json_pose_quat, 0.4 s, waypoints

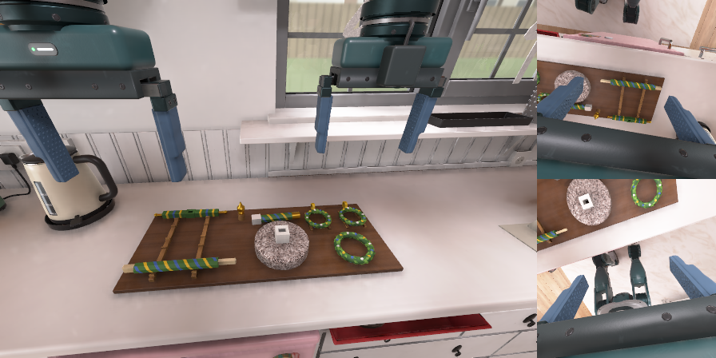R 394 -132 356, 0 0 -100, 0 -100 0, 110. L 315 158 358, 0 0 -100, 0 100 0, 110. Base. Head 0 31. Camera 119 1 462, 86 0 -51, 0 -100 0
{"right": {"position": [0.394, -0.132, 0.356], "rotation": [0.001, 1.000, 0.000, 0.000], "gripper": 0.110}, "left": {"position": [0.315, 0.158, 0.358], "rotation": [0.001, -0.001, 1.000, 0.000], "gripper": 0.110}, "base": [0.000, 0.000, 0.000], "head": [0.001, 0.539]}

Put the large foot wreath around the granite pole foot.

{"right": {"position": [0.395, -0.133, 0.356], "rotation": [0.000, 1.000, 0.000, 0.000]}, "left": {"position": [0.316, 0.157, 0.358]}, "base": [0.001, 0.000, -0.093], "head": [0.011, 0.521]}
